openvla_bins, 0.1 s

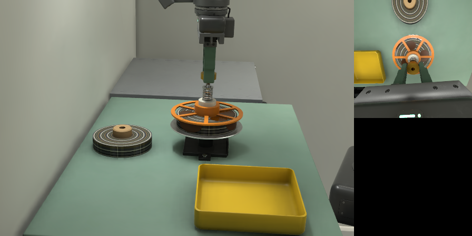R 63 -88 1055, -2 94 34, 0 -34 94, 29. Camera 441, 2 -94 -34

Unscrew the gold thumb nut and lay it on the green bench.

128 126 127 128 128 128 54
